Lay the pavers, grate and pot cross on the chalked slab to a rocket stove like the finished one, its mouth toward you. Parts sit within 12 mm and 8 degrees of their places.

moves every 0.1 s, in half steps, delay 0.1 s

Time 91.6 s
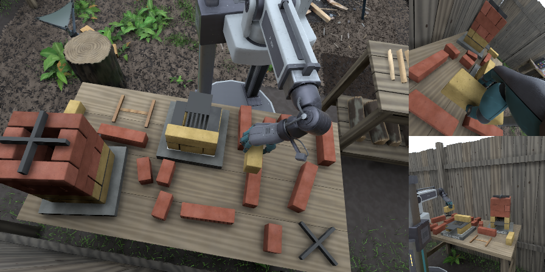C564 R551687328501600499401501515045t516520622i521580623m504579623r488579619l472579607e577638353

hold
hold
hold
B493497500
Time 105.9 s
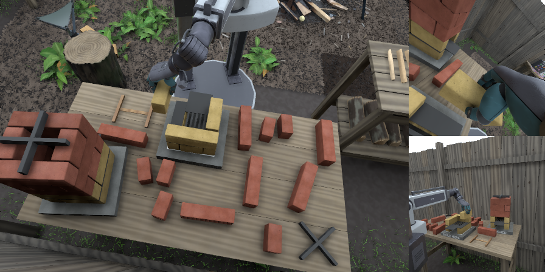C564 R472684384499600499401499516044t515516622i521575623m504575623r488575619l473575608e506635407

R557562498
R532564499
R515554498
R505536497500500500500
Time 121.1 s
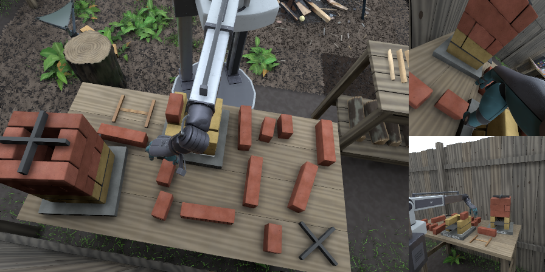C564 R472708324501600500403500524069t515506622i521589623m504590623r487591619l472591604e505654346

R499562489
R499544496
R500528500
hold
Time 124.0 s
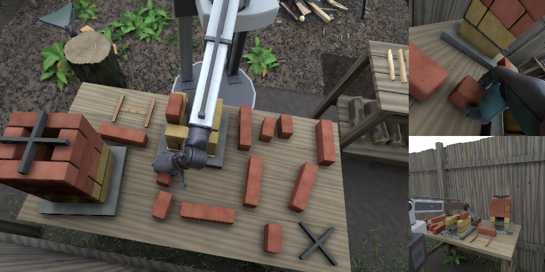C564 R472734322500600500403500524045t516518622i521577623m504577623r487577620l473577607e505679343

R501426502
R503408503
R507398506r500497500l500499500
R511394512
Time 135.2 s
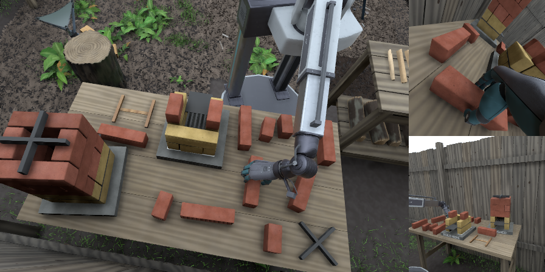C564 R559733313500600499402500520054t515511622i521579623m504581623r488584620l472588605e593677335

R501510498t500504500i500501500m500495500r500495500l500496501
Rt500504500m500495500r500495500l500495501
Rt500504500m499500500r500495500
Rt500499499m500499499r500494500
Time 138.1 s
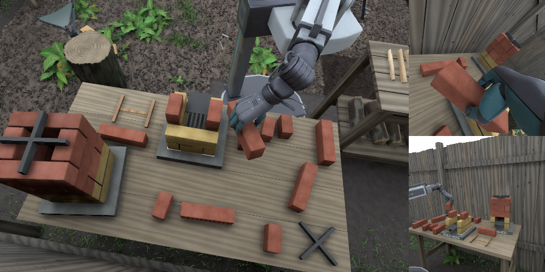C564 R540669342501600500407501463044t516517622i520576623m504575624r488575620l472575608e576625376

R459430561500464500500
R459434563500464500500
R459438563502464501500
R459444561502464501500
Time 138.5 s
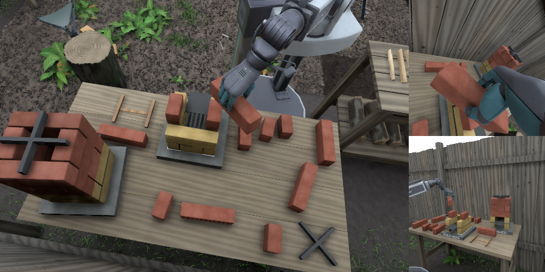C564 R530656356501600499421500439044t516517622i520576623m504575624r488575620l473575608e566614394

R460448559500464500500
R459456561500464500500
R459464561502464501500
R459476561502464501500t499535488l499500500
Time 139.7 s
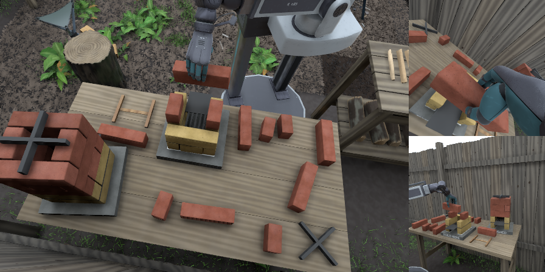C564 R506669392500600500481500402044t515516622i520575623m504575623r487575619l472575607e531621430

R501570504502498501500t503536488
R502550501
R502530499
R502508499
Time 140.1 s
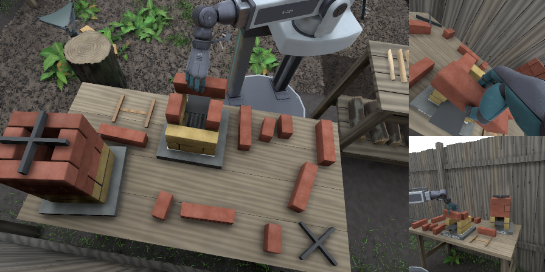C564 R505685393501600500483500401044t517516622i520576623m504575623r487575619l472574607e530635431

hold
R502490499
hold
R501492496499498502500
R501500488500496506500t500535488l501498500
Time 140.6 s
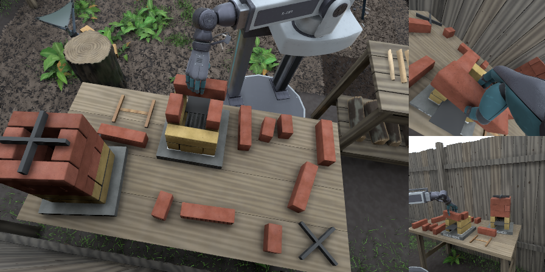C564 R505686393500600500483500401044t517516622i520576623m504575623r487575619l472574607e530637431

R500508479503496511500
R498510477502494513500
R500508479503494511500
R502502486502496507500t499536487i500481496
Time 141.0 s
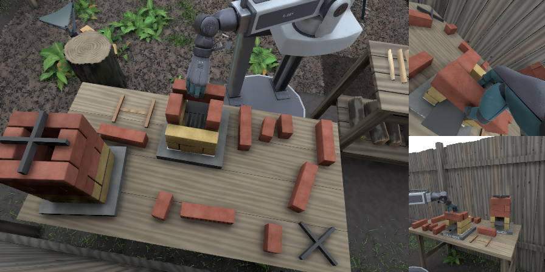C564 R504690390493600501487500401044t517516622i520576623m504575623r487575619l473573607e531640428

R503498490501498504500
hold
hold
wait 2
Rt498536487m500489497
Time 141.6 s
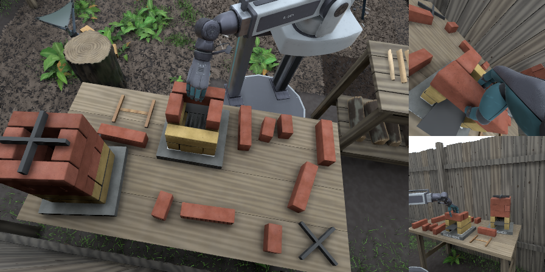C564 R504691388491600502488501401044t517516622i521575623m504575623r487575619l473573607e532641426

R504490499
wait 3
Rt492494499i500508500m500512500r500514500l500511498
Rt491493499i499514499m500514501r501514500l502512498
Rt493492499i498514499m501514501r502514500l503512497
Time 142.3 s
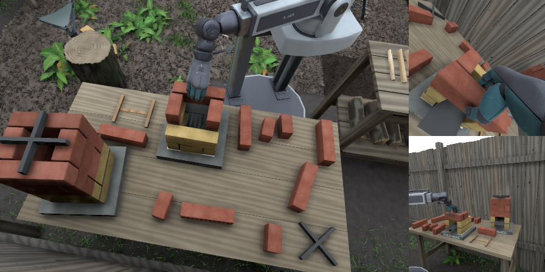C564 R504691388491600502488501401046t514516622i521577623m504577623r487577619l473576607e532641426

R501506498t497490499i499512499m500514500r500512499l502511497
R501508498t498489500i501503500m500509499r499508500l499508497
Rt498493500i502501500m500504499l497507498
Ri501502500
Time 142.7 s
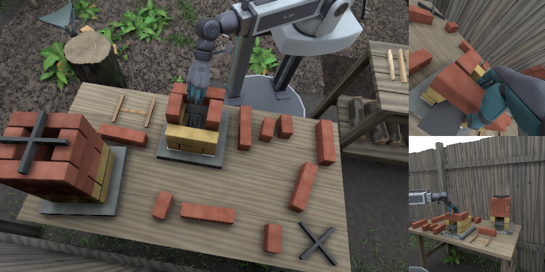C564 R504691388490600502488501401074t507504621i520592622m504595624r488595619l475591603e532641426

Rt499500500i501501500
Ri500501500
Ri500502500
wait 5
R501500498
hold
hold
R501486498t509500501i500498501m500499500r500498500l500499501
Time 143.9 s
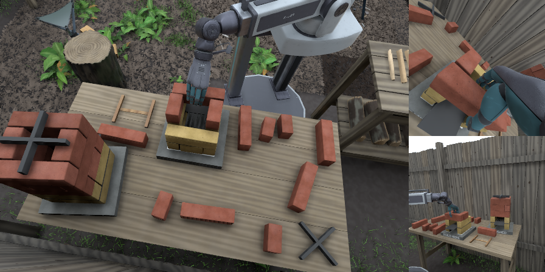C564 R504691388490600502488501401079t506501621i521595622m504595623r487596619l472595602e532641426

R501470496t509503501i500495501m500496500r500495500l500496502
R502454494t508503500r500495500
R502440486t503503500m500496500r500496500
R504440457t501503500i500498500m500499500
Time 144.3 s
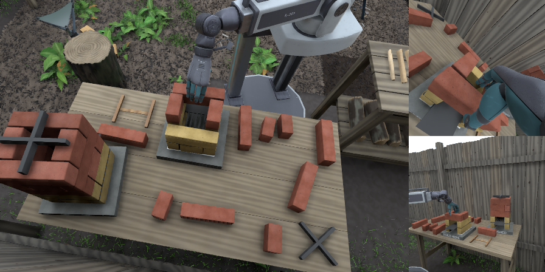C564 R504685388490600502488501401074t514503622i521591622m504592623r487592619l472592603e532636425

R508448427501500498500t501510500i500494501m500497500
R510470409t500501500i500499500m500499500
R508492400499500498500i500501500
R508508398
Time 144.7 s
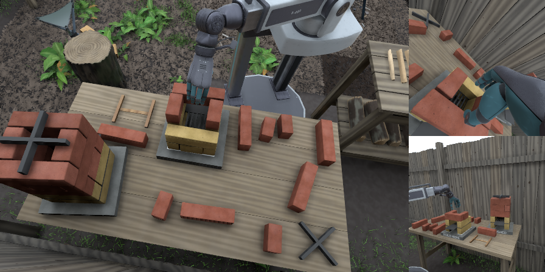C564 R506674374491600503488501401064t515510622i521587623m504590623r487590619l472591604e531627413

R509518396499500498500
R509520396499500498500
R510520399497500497500
R511522397
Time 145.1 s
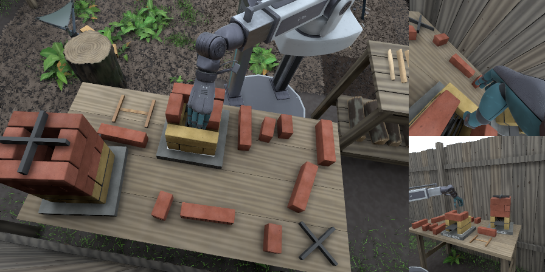C564 R507677351493600503488502401069t515506622i521589623m504590623r487590619l472591604e530629394

R509522396499500498500
R509524396499500498500
R508526398
R510530399499500498500
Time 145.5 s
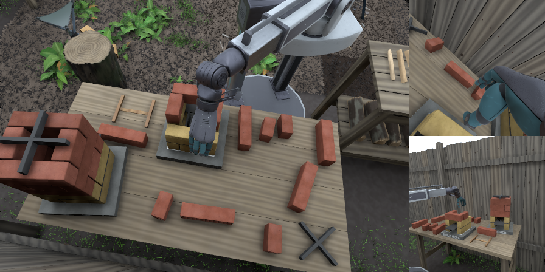C564 R509681329496600502488501401069t515506622i521589623m504590623r487590619l472591604e529633374

R510534401
R509538403499500498500
R509544405497500497500
R508554409
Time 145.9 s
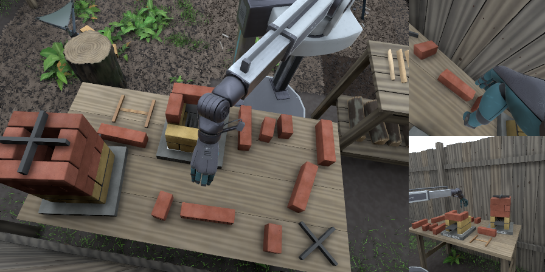C564 R511688307498600502488502401069t515506622i521589623m504590623r487590619l472591604e528639353

R507562417498502499500
R505574431
R506582443498500499500
R503584461
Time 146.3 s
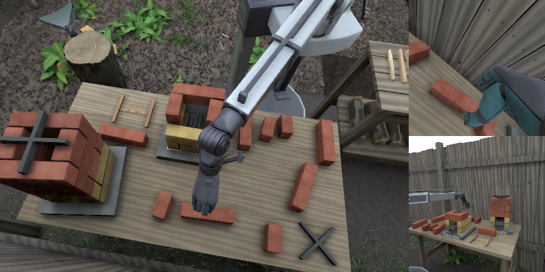C564 R513702289499600501488501401069t515506622i521589623m504590623r487590619l472591604e528651336

R502578478498500499500
R503560490
R501540496
R501520498
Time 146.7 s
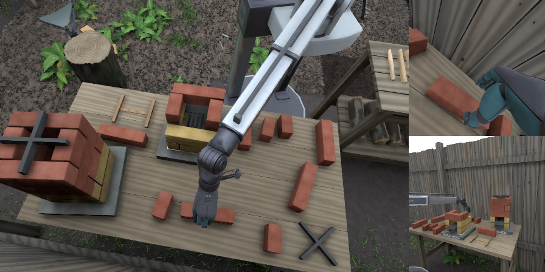C564 R513718283500600500488500401069t515506622i521589623m504590623r487590619l472591604e528665331

R500506500
R502500501
hold
R500502500t500502500i500499500m500499500r500498500l500499501
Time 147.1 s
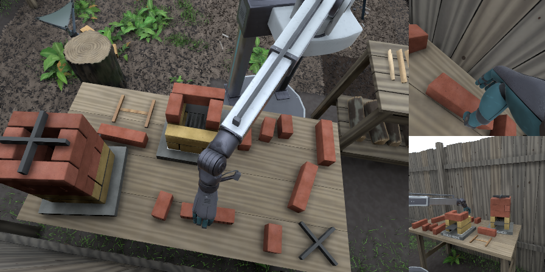C564 R513721283500600500488500401069t515506622i521589623m504590623r487590619l472591604e528668331

R502522501t500505500i500495500m500495500r500495500l500496501
R502542501r500495500
R502548501i500494500m500495500r500495500l500497501
R502542501t500502500i500494500m500495500r500495500l500501500
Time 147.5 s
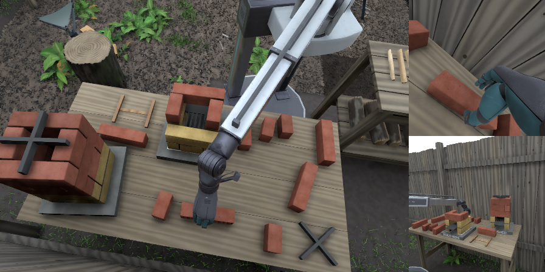C564 R513726283500600500488500401061t515509622i521585623m504586623r488586619l472587605e528672331

R502534501i500494500m500495500r500495500l500501500
R501526498t500502500i500494500m500495500r500495500l500498501
R501516498t500503500i500499500m500495500r500495500l500496501
R502508501t500504500m500494500r500495500l500496501
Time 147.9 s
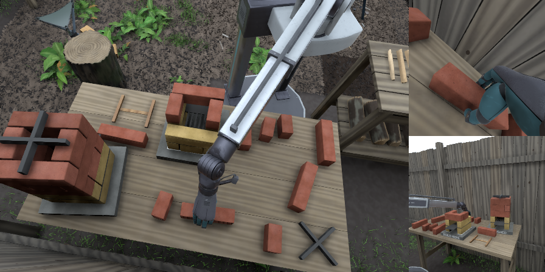C564 R513734283500600500488500401053t515512622i521579623m504580623r488580619l472587605e528679331

R502504501t500504500m500494500r500495500l500496501
Rt500504500m500500499r500501500l500499500
Rt500499500m500498499r500499500l500499500
Rt501512498i500493500m500494499r500498500l500496501
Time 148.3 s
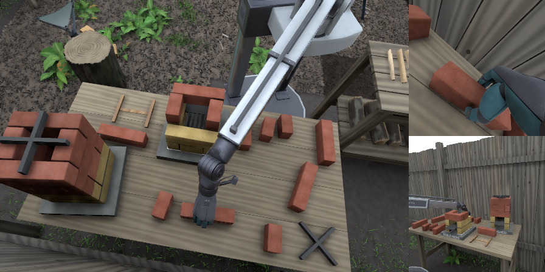C564 R514735283500600500488500401049t515515622i521579623m504578623r487578620l472582606e528680331

Rt502524494i500486499m500490498r500496499l500493502
Rt503534489i500481497m500487497r500495499l500492501
Rt503532489r500494499l500497500
Rt503534489i499480497m500486497
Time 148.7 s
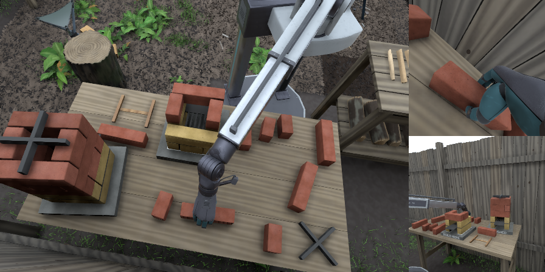C564 R513735283499600500488500401045t515517622i521577623m504577623r487577619l472577607e528680331

Rl500494501
hold
R502498501
R501488502t503534488l501497500
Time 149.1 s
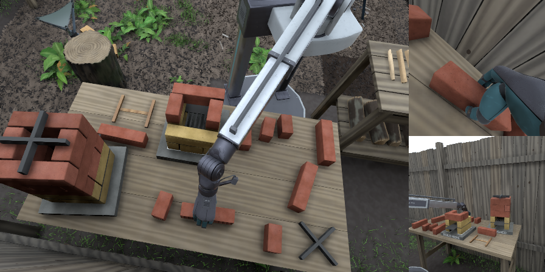C564 R514735283500600500488500401044t515517622i520576623m504576623r487576619l471576608e527680331

R501474502l501499500
R500450500
R499424502t500535487l501498500
R498398506
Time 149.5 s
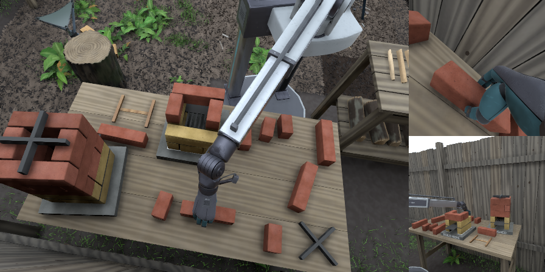C564 R513729283500600500488500401044t517517622i520576623m504576623r487575619l472575608e528676331

R499390512
R496392522500502500500
R493398531
R490404543
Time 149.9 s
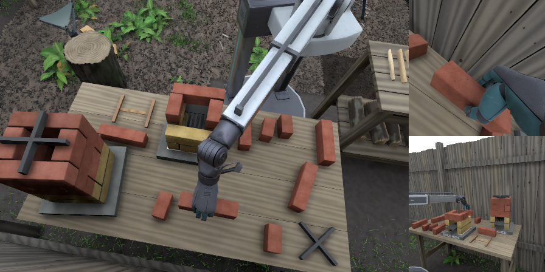C564 R512708287500600500487500401044t517517622i520576623m504576623r487575619l473574608e527658334

R486412554
R483426568t499535487r501496500l500498500
R482438578501502498500
R479456586
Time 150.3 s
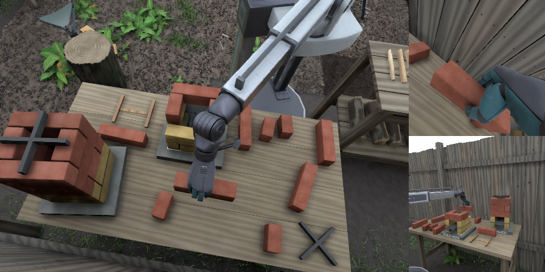C564 R509691300500600500487500401044t517517622i520576623m504576623r487575619l472574607e525643346

R478470590
R478478591502502501500
R477484595
R477488595500502500500t498535487r500495499
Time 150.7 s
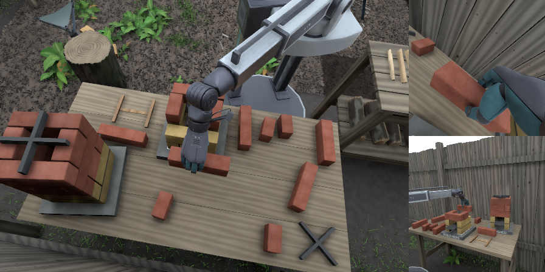C564 R503687320500600500485500401044t516517622i520576623m504576623r488575620l472574607e522638364

R477488593500502500500
R480488584
R484488570
R487490552502502501500
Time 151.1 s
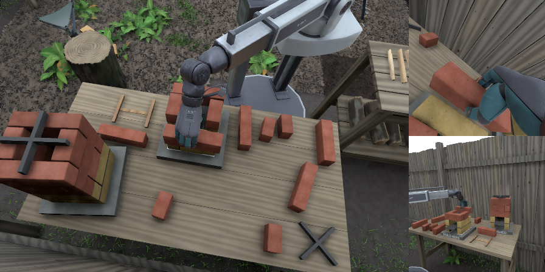C564 R498686340501600499484499401044t515516622i520575623m504575623r487575619l472574607e519637382

R491490537
R497490516
hold
hold
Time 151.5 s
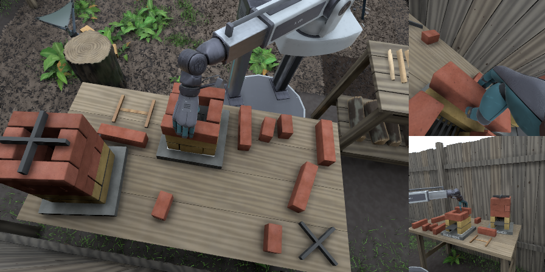C564 R496686347500600500483500401044t515516622i520575623m504575623r487575619l472574607e518637390

R502492499
hold
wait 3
R504500507502498501500i501483497r501496500l499498500
R506510514
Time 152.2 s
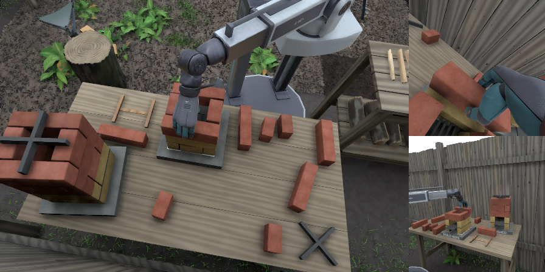C564 R496686347500600500484500401044t515516622i520575623m504575623r487575619l472575607e518637390

R506512514502498501500
R505510512504498499500r500495499l499499500
R504506509
R503500505
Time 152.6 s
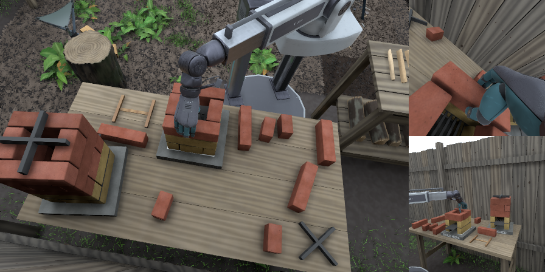C564 R497691350501600503485503401044t515516622i521575623m504575623r488575620l472575607e518640392

hold
R502492499
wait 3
Rl501498500
R502490499
R502488499
hold
